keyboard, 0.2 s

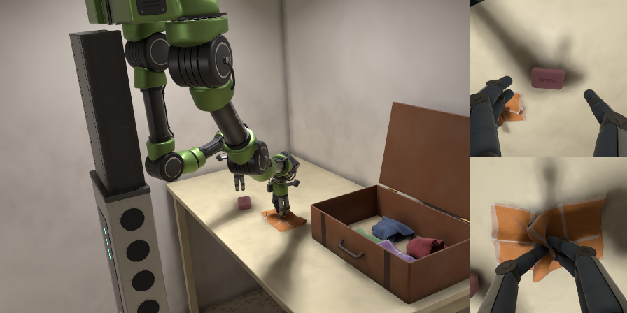R 104 788 1650, 0 100 0, 38 0 -92, 0, tips 0 -8 144, 12 5 146, -12 5 146. L -47 704 1811, 0 100 0, -4 0 100, 112, tips 0 65 145, 12 -64 147, -12 -64 147. Base. Camera 815, -3 31 95, 100 9 0

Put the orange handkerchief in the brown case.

R> a1 r12
